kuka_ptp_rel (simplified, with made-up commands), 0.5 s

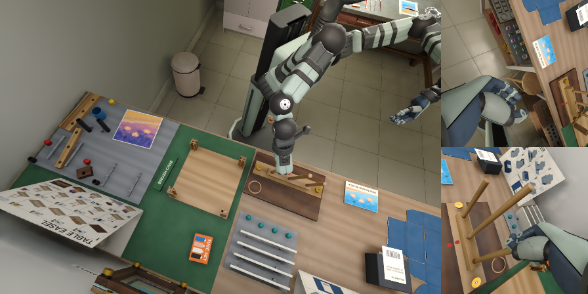R joints 160 -10 -66 122 -49 -29 3, 361 -398 238, -14 22 -97, 88 -42 -23, 0, tips 29 55 86, 17 35 54, 4 34 54, -8 32 49. L joints 129 50 64 94 55 -52 33, 474 140 244, -32 -91 -28, -39 -14 91, 20, tips 12 -23 105, 18 -55 105, 4 -55 105, -10 -56 102. Torso joints 648. Base. Camera 431 -751 962, -33 26 -91, 57 82 3

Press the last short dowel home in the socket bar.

R: PTP_REL {A1 -0.89, A2 -0.13, A3 0.29, A4 2.28, A5 0.56, A6 2.38, A7 -1.40}
L: PTP_REL {A1 -0.02, A2 -0.06, A3 -0.01, A4 -0.06, A5 -0.01, A6 -0.02, A7 0.00}
L: GRIP(19.1)
